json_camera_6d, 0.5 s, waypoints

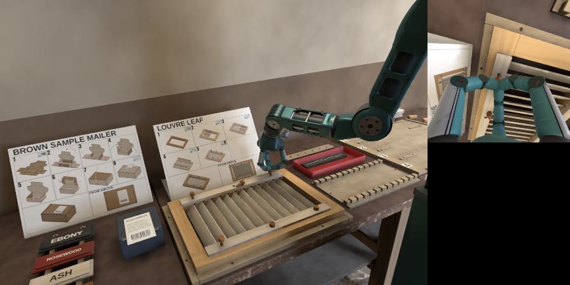R 217 103 999, 7 92 38, 13 37 -92, 0, tips 0 -9 136, 6 4 136, -7 4 137. Base. Camera 1369, -8 -92 -38
{"arm": {"position": [0.217, 0.103, 0.999], "rotation": [0.988, -0.118, 0.096, 0.133, 0.368, -0.920], "gripper": 0.000, "thumb": [0.000, -0.009, 0.136], "index": [0.006, 0.004, 0.136], "middle": [-0.007, 0.004, 0.137]}, "base": [0.000, 0.000, 0.000]}

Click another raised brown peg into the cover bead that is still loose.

{"arm": {"position": [0.221, 0.126, 1.009], "rotation": [0.988, -0.118, 0.097, 0.134, 0.370, -0.919], "gripper": 0.000, "thumb": [0.000, 0.002, 0.129], "index": [-0.007, -0.004, 0.126], "middle": [0.007, -0.004, 0.125]}, "base": [0.000, 0.000, 0.000]}
